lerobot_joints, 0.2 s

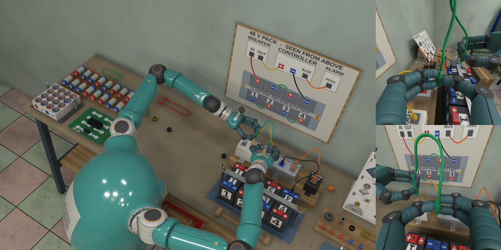R joints 108 74 -68 109 -106 26 -62, 616 -47 314, 64 71 -28, 75 -66 6, 3, tips 0 -12 129, 12 7 130, -12 9 130. L joints 120 75 -86 110 -115 17 -46, 613 38 299, 64 -72 -28, -75 -66 0, 4, tips 0 12 130, 12 -8 131, -12 -10 132. Torso joints 424. Base. Camera -120 -954 1603, 26 63 -73, 94 -33 5
{"right_j1.pos": 108.3, "right_j2.pos": 74.1, "right_j3.pos": -68.0, "right_j4.pos": 109.2, "right_j5.pos": -106.2, "right_j6.pos": 25.6, "right_j7.pos": -61.9, "right_grip.pos": 2, "right_thumb_x.pos": 0.0, "right_thumb_y.pos": -12.3, "right_thumb_z.pos": 128.5, "right_index_x.pos": 11.5, "right_index_y.pos": 7.0, "right_index_z.pos": 130.0, "right_middle_x.pos": -11.5, "right_middle_y.pos": 8.6, "right_middle_z.pos": 130.3, "left_j1.pos": 119.6, "left_j2.pos": 75.2, "left_j3.pos": -85.7, "left_j4.pos": 110.5, "left_j5.pos": -114.7, "left_j6.pos": 16.6, "left_j7.pos": -45.9, "left_grip.pos": 3, "left_thumb_x.pos": 0.0, "left_thumb_y.pos": 12.0, "left_thumb_z.pos": 130.2, "left_index_x.pos": 11.5, "left_index_y.pos": -7.9, "left_index_z.pos": 131.4, "left_middle_x.pos": -11.5, "left_middle_y.pos": -10.2, "left_middle_z.pos": 131.6, "t1.pos": 423.7, "forward.pos": 0.0, "left.pos": 0.0, "turn_left.pos": 0.0}

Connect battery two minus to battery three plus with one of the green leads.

{"right_j1.pos": 108.3, "right_j2.pos": 74.1, "right_j3.pos": -68.0, "right_j4.pos": 109.3, "right_j5.pos": -106.2, "right_j6.pos": 25.6, "right_j7.pos": -61.8, "right_grip.pos": 0, "right_thumb_x.pos": 0.0, "right_thumb_y.pos": 9.5, "right_thumb_z.pos": 112.0, "right_index_x.pos": 11.5, "right_index_y.pos": -11.7, "right_index_z.pos": 117.7, "right_middle_x.pos": -11.5, "right_middle_y.pos": -11.5, "right_middle_z.pos": 116.9, "left_j1.pos": 119.5, "left_j2.pos": 75.3, "left_j3.pos": -85.5, "left_j4.pos": 110.7, "left_j5.pos": -115.0, "left_j6.pos": 16.7, "left_j7.pos": -45.7, "left_grip.pos": 0, "left_thumb_x.pos": 0.0, "left_thumb_y.pos": -6.2, "left_thumb_z.pos": 117.1, "left_index_x.pos": 11.5, "left_index_y.pos": 7.0, "left_index_z.pos": 121.4, "left_middle_x.pos": -11.5, "left_middle_y.pos": 6.7, "left_middle_z.pos": 121.5, "t1.pos": 423.7, "forward.pos": 4.3, "left.pos": -5.0, "turn_left.pos": -4.8}
